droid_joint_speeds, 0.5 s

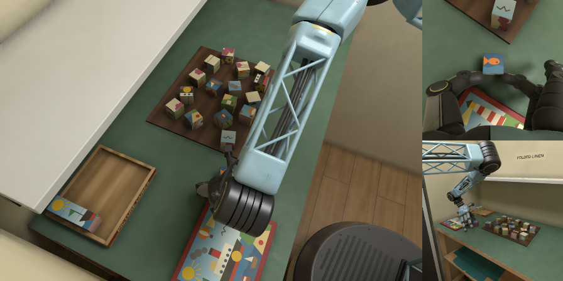R joints 18 83 60 116 -111 89 -118, 618 163 25, 31 -43 -85, -77 -64 4, 32, tips 0 -29 158, 30 110 167, 0 26 160, -30 110 167. Torso joints 614. Camera 482 459 738, 29 -45 -84, -83 -56 1

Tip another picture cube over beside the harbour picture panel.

[0.00, -0.03, 0.01, 0.01, 0.02, 0.00, 0.00, 0.77, 0.000, -0.007, 0.001, 0.000, 0.000, 0.000, 0.000, 0.010, 0.001, 0.000, 0.000, 0.000, 0.000]
